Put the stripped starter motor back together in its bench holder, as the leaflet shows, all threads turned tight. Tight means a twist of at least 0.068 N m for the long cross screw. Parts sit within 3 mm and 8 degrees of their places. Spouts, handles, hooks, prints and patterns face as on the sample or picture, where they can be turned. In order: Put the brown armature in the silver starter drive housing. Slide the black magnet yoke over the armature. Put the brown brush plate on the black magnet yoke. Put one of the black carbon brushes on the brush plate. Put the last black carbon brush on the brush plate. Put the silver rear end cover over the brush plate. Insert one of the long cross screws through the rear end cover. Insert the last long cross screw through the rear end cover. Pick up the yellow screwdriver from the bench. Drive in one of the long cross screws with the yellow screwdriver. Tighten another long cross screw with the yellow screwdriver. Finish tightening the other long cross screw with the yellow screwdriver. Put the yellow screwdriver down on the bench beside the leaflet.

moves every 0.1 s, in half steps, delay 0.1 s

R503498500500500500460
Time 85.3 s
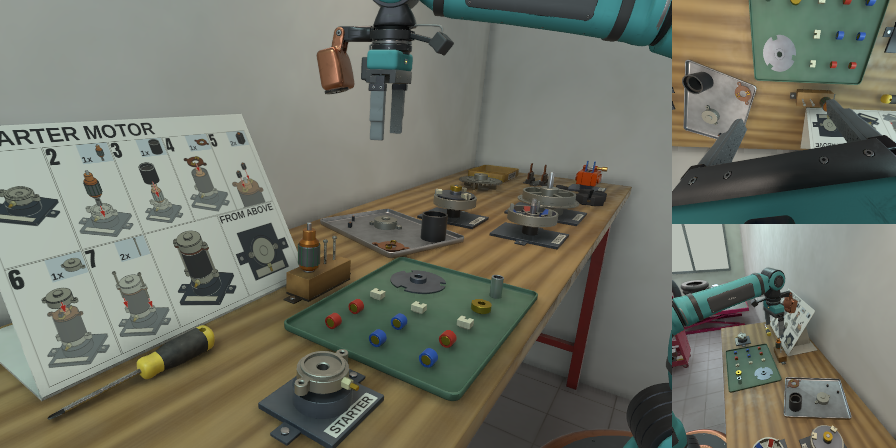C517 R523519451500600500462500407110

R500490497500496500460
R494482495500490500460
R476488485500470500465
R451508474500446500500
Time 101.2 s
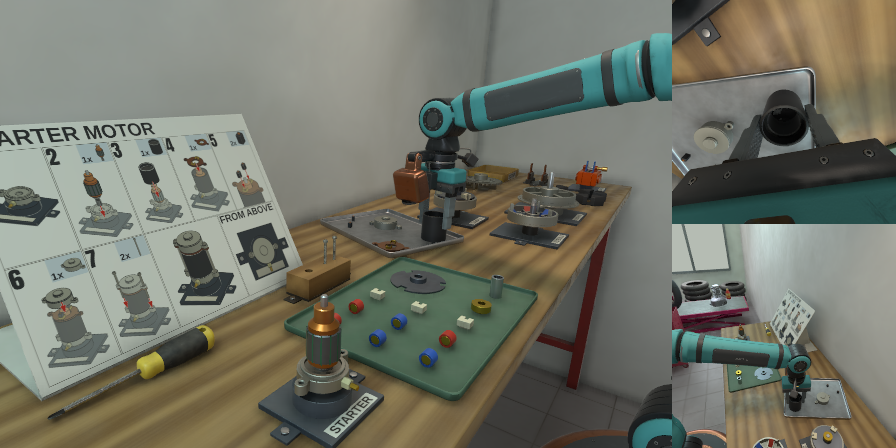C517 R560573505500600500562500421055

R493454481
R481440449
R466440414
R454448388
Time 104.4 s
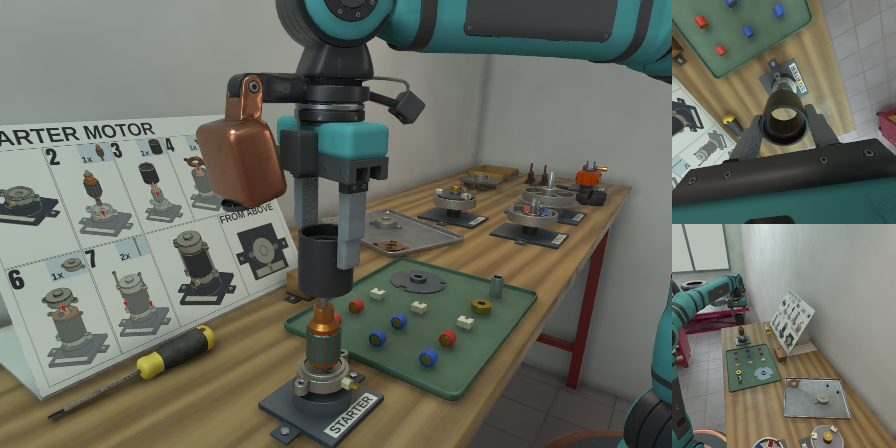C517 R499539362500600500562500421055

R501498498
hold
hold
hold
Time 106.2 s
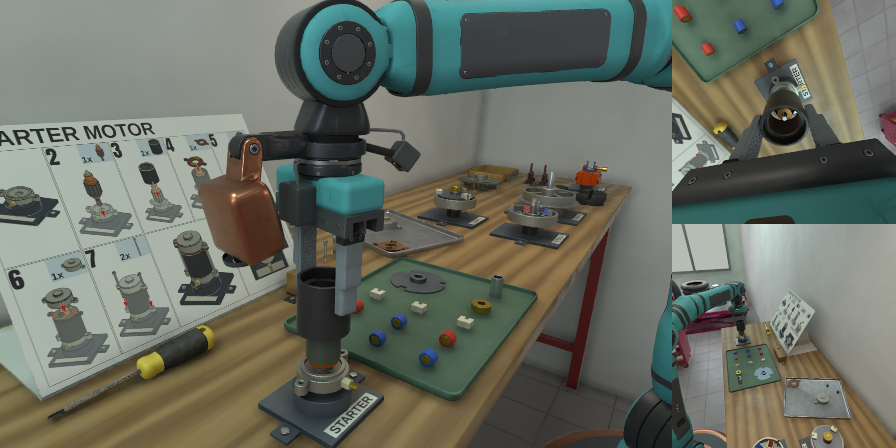C517 R499551362500600500562500421055

R503538500
R503542503
R503536503
R502526501
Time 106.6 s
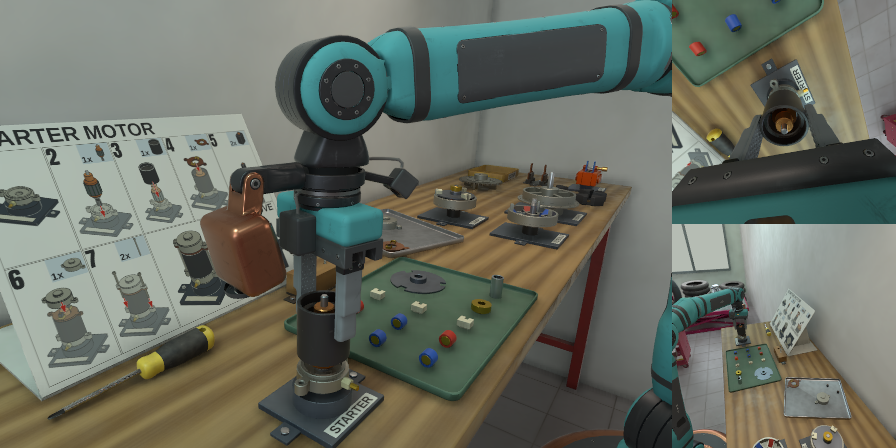C517 R499558362500600500562500421055

R503518500
R503510500
hold
R502500501
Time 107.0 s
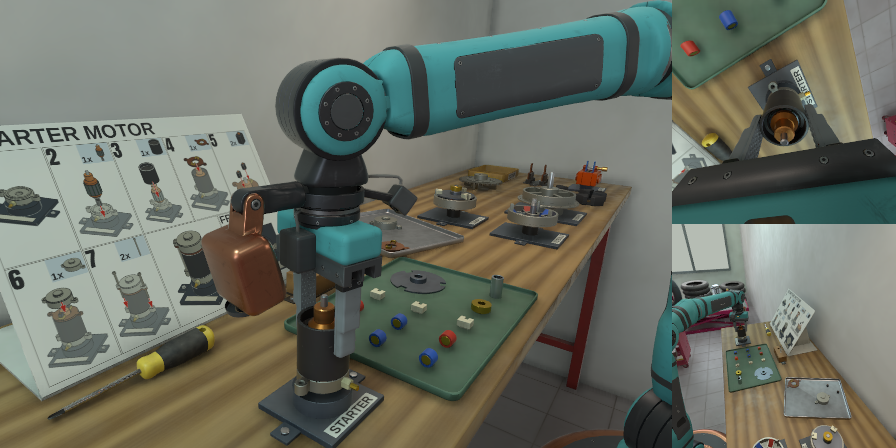C517 R499562362500600500562500421055

hold
hold
R502500501500500500510
R503500503500500500509
hold
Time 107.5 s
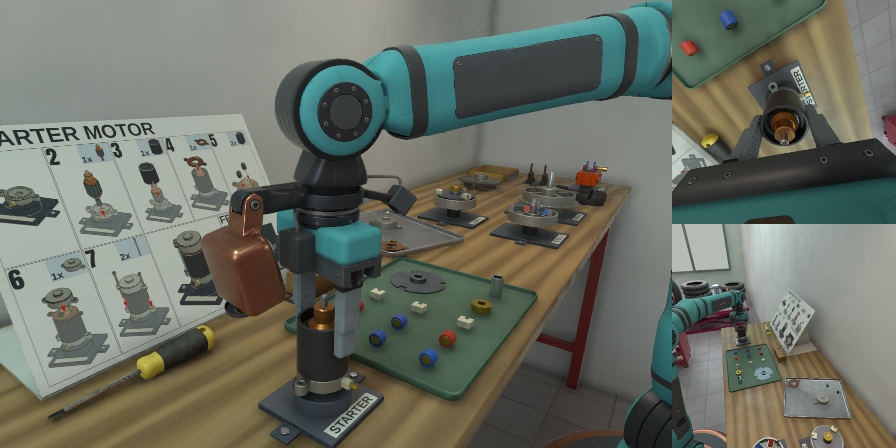C517 R499562362500600500562500421065

hold
R503496500
hold
hold
R502480501
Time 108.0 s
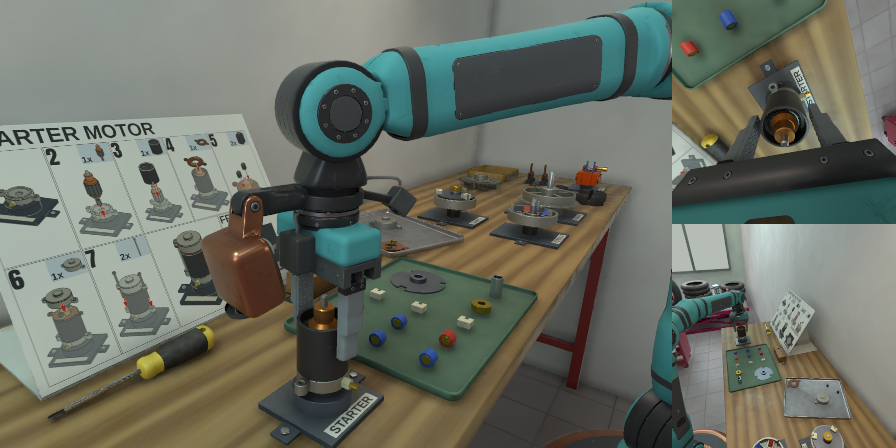C517 R499562362500600500562500421064

R502460501
R503428503
R505410507
R512416529500506500500
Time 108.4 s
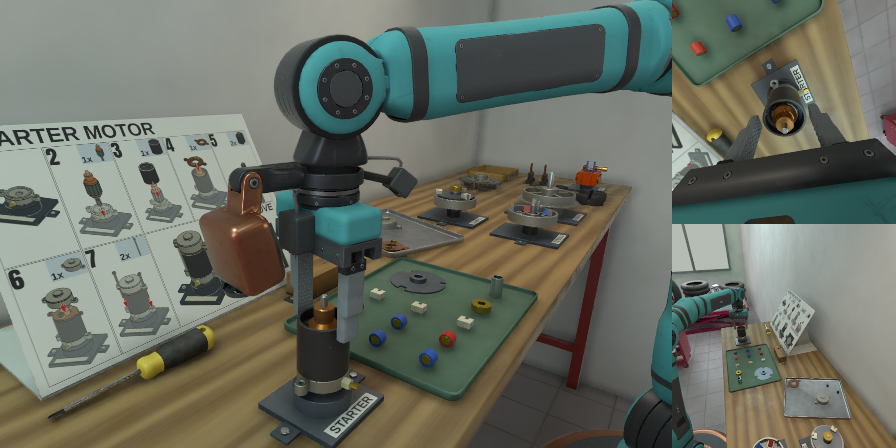C517 R499556362500600500562500421064

R521438558500514500500
R530470593500524500500
R536496619500530500487
R542514635500532500500
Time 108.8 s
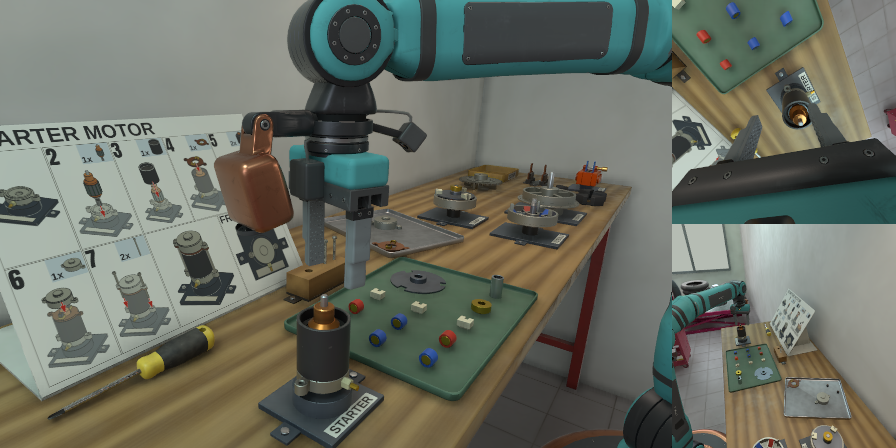C517 R502547372500600500555500416064

R545522640500534500500
R545524643502534501500
R545524643502536501500
R545526643503536500500
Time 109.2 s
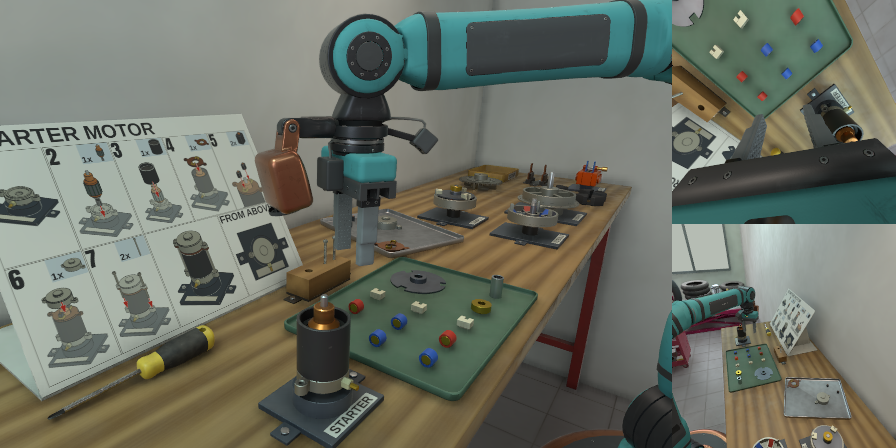C517 R508550395500600499538499407051

R544526642501536498500
R544528642501534498500
R545526643502534501500
R544526644502534501500
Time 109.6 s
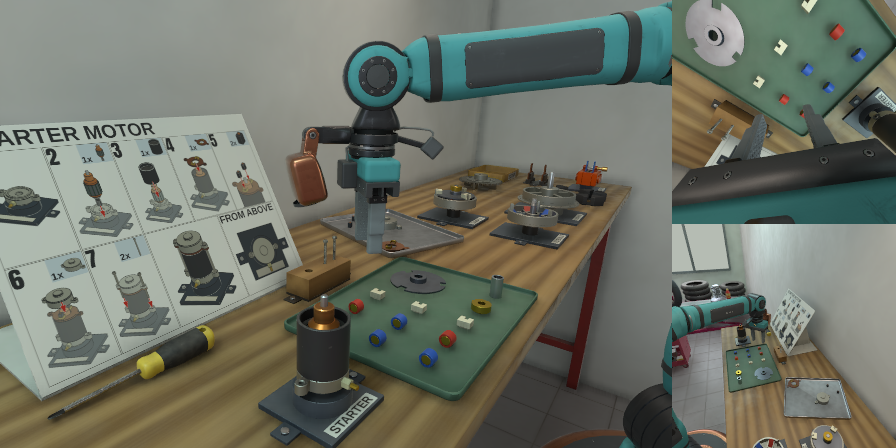C517 R515555417500600499519499402051

R544526644502534501500
R542526643503534500500
R545526643503536500500
R545526643503536500500
